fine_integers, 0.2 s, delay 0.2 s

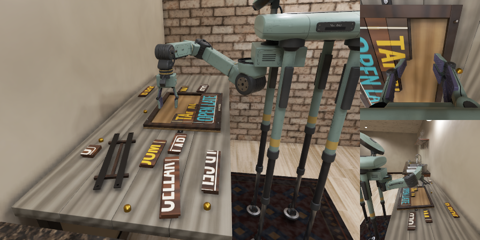R 612 129 76, 0 0 -100, 100 0 0, 64. Base. Camera 346 1138 479, 19 -89 -42, -98 -19 -4
61237,12941,7626,-22189,-22214,15,6411,0,0,0

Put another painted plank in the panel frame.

61157,12895,7709,-22198,-22213,-29,6411,1144,1150,-2
